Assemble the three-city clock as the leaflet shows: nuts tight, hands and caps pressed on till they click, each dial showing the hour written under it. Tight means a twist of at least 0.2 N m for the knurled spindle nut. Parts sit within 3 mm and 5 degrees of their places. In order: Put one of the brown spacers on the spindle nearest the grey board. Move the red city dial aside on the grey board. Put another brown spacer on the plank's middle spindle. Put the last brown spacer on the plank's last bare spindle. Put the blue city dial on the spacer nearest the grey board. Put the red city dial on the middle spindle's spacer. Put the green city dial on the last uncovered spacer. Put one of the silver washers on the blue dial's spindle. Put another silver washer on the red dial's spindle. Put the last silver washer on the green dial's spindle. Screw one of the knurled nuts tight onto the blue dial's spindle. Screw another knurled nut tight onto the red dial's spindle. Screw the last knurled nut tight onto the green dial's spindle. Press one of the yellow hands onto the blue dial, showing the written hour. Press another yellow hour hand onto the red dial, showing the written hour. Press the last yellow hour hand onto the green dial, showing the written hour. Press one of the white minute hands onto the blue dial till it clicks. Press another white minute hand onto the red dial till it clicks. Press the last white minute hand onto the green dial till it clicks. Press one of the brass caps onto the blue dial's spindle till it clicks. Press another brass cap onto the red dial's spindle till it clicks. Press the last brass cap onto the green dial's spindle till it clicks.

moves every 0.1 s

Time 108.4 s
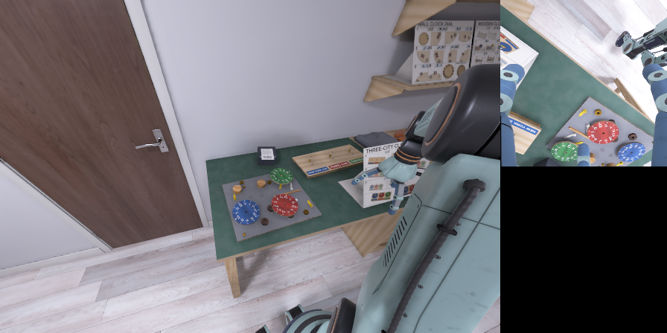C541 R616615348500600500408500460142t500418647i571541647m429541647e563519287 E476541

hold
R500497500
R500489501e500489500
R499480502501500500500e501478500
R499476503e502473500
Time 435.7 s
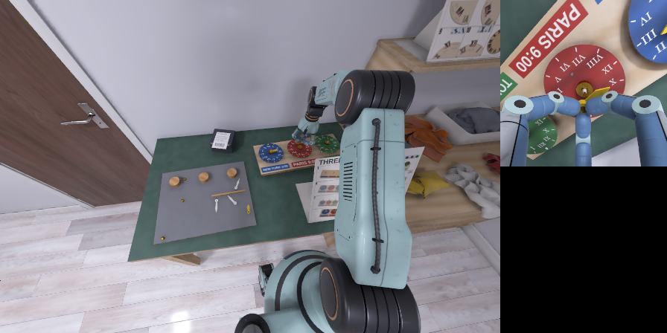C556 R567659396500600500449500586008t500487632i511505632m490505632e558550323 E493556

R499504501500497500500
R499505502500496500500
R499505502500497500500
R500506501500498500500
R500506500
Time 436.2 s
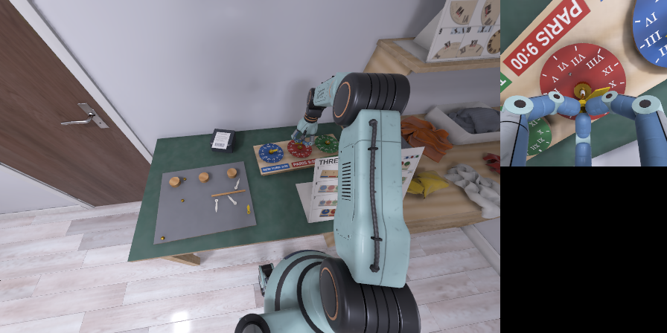C556 R566662397500600500445500584008t500487632i511505632m490505632e558552324 E493556

R500506500t500503498i497498497m501498499
R500506500
R500505500
R500505500
R500506500
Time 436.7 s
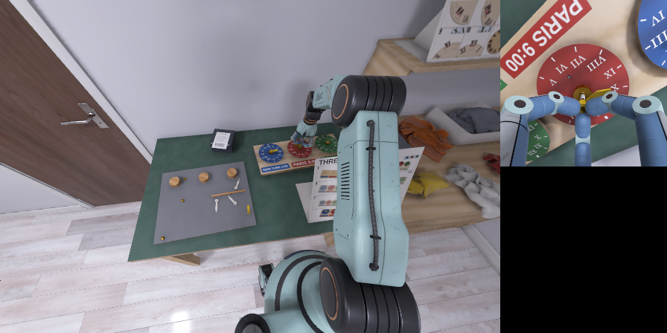C556 R566665397500600500445500583008t500487632i511505632m490505632e558553325 E493556

R500506500
R500506500
R500505500
R500505500
R500505500
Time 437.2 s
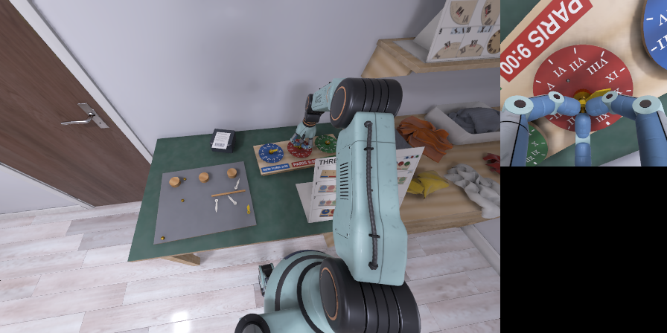C556 R566668397500600500445500583008t500487632i511505632m490505632e559555326 E493556

R500504500t500502499i498499499m501499500
hold
hold
R500501500500498500500m501499499
R500500500500496500500
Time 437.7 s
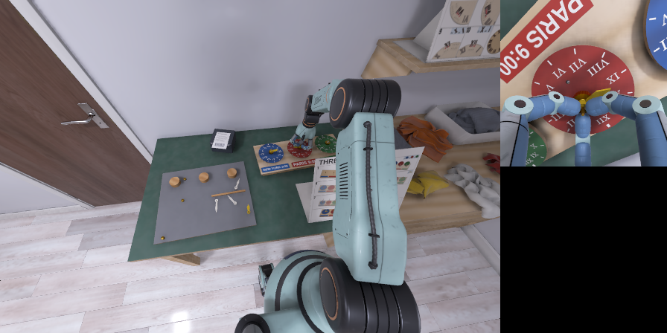C556 R566669397500600500444500583008t500487632i511505632m490505633e559555326 E493556

Rt500503498i497498498m502499499
R500500500500499500500
hold
hold
R500502500
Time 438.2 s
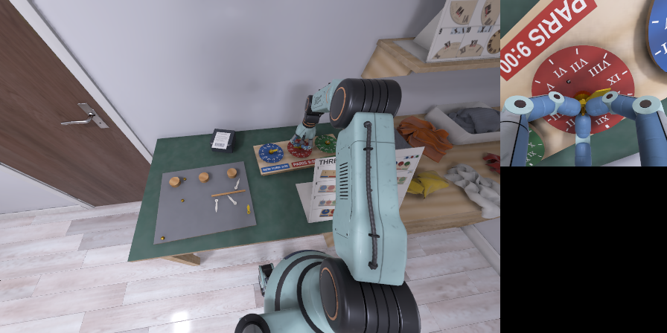C556 R566669397500600500442500581008t500487632i511505632m490505633e559555326 E493556

R500505500t500502499i498499499m501499499
R500507500
R500508501
R500509501499500500500i498498499
Ri497498499
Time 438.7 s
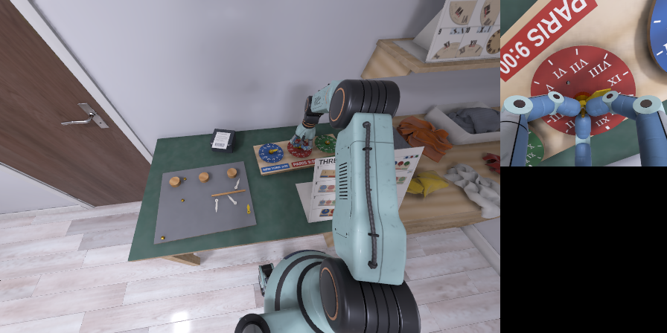C556 R567669398500600500442500581009t500487631i511505631m490505631e559556327 E493556

R500509500
hold
Ri497499499m504499499
R500510501
hold
hold
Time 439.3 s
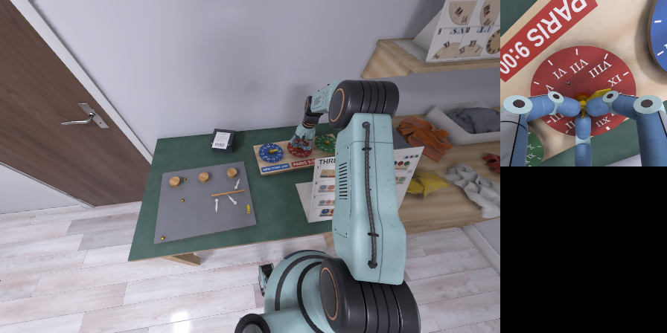C556 R567670398500600500442500581009t500487631i511506631m490505631e559556327 E493556

hold
R500510500
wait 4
R500502501
R500503501
R500502501
R500499500
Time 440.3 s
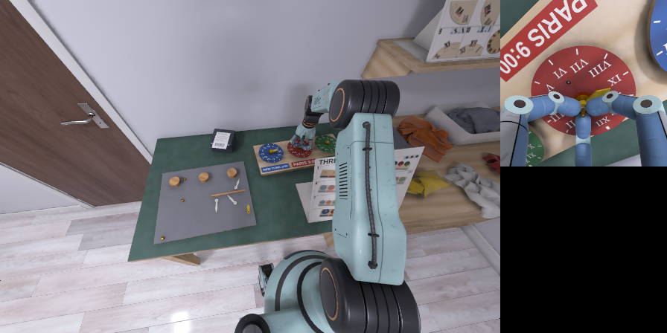C556 R567669397500600500442500581008t500487632i511506632m490505632e559556327 E493556

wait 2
Rm502499498
Rt500501500i499500500m501500500
Rt500499500i501501500m499501500
Rt500496500i503502500m497502500
Ri504502500m496502500
R500500500m496502500
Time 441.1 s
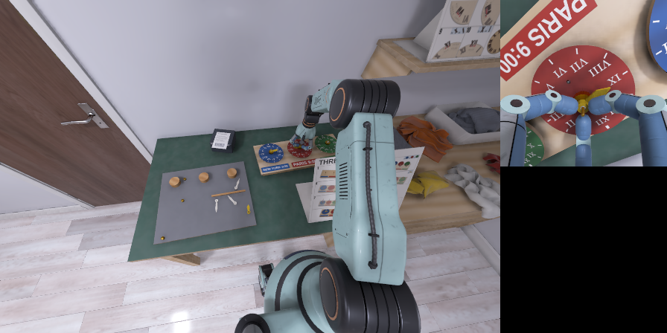C556 R566669397500600500442500581015t500484632i514507632m487507632e559556326 E493556

hold
Ri501501500
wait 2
R500499500m500501500
R500495500
R498490498500498500500
R492486490500492500500
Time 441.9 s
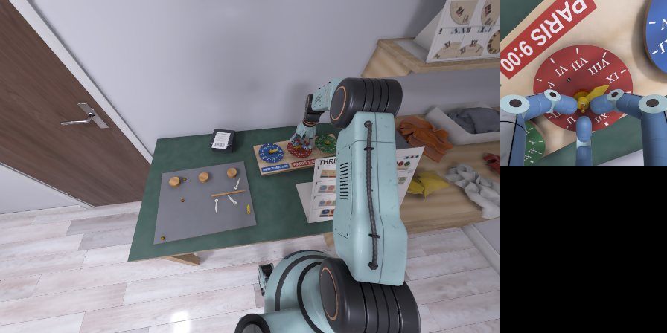C556 R566667397500600500441500581018t500483632i515508632m485509632e558554326 E493556

R484485480500485500500
R475490469500478500500
R469497461500473500500
R467502458500468500500
R467503457499465500500
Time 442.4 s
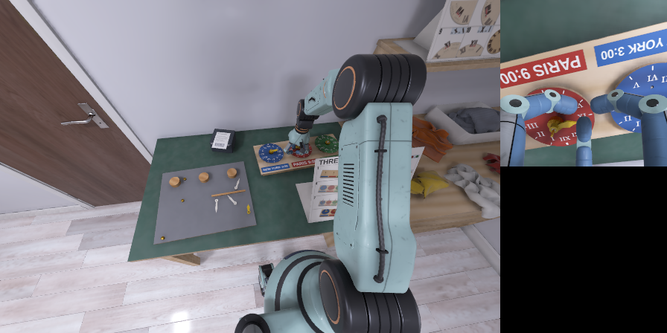C556 R552663380500600501412500547018t500483632i515509632m485509632e551540316 E493556

R467503458499462500500
R466503458499460500500
R466503458499458500500
R467503458499457500500
R467504458500456500500
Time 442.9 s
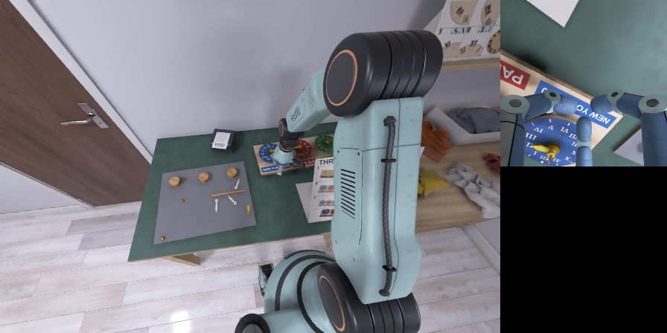C556 R534664356501600500404501472018t500483632i515509632m485509632e541530307 E493556

R467504458500456501500
R466503458499456501500
R466503457499455500500
R467503458499457500500
R467503458499459500500
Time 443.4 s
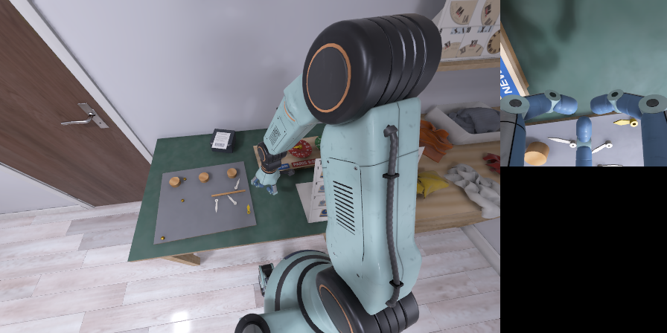C556 R515666333501600500458501409018t500483632i515509632m485509632e530525298 E493556

R467503458499461501500
R467504459499463501500
R471505464500466501500
R476507471500469501500
R486510482499472500500
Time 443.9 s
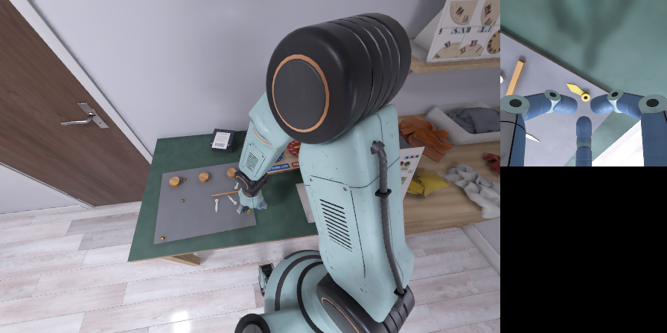C556 R499669313500600501525501403018t500483632i515509632m485509632e519524291 E493556

R495511493499478500500
R499507499499488501500
R500502500500496501500
hold
hold
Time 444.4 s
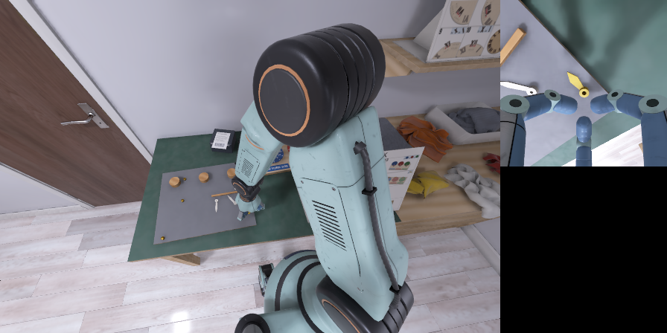C556 R497672311500600500546500411018t500483632i515509632m485509632e516526292 E493556

R500504501
R500509501
R501515501
R501519501
R500516501500501500500
